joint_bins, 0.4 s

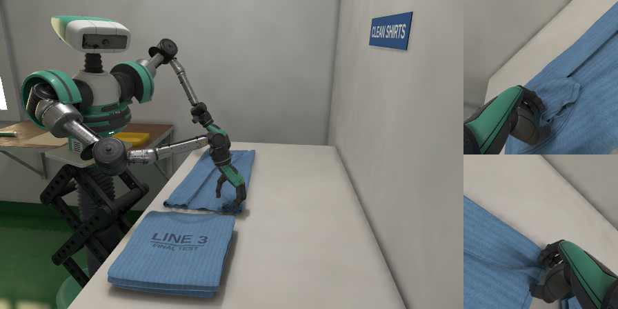R joints 63 8 -58 66 40 -82 32, 570 9 43, -31 -8 -95, 92 24 -32, 46, tips 15 16 124, 21 78 125, 4 77 125, -13 78 121, -28 80 109. L joints 17 120 -59 129 14 -17 99, 331 445 50, -1 -1 -100, -99 -16 1, 31, tips 15 -23 124, 21 -70 125, 4 -70 125, -12 -70 121, -28 -72 109. Torso joints 263. Base. Camera 1028 -1014 589, -37 87 -32, 92 40 0

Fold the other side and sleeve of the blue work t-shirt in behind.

128 128 128 128 128 128 128 123 128 128 128 128 128 128 128 128 128 128 128 128 128 128 128 129 129 127 128 127 129 128 83 128 128 128 128 128 128 128 128 128 128 128 128 128 128 128 128 128 128 128
